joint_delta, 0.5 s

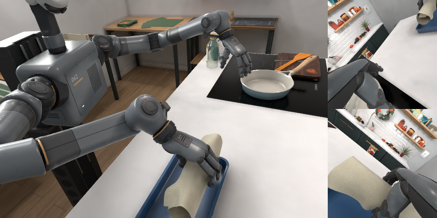R joints 55 90 -61 131 42 -67 84, 577 -272 110, 15 -3 -99, 96 -24 16, 65, tips 16 7 124, 27 88 125, 6 89 124, -16 89 121. L joints 55 59 -29 87 83 -76 -11, 675 261 154, 0 0 -100, -75 67 0, 96, tips 17 13 122, 29 -106 124, 6 -107 125, -18 -107 121. Torso joints 638. Base. Camera 617 -665 592, -24 79 -57, 97 22 -10

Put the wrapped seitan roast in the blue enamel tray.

R399558475523398584558485t501520499i499489500m500493499r500498500 L498503502504501500501500t501500501i500500500m500500500r500500500 B500500500
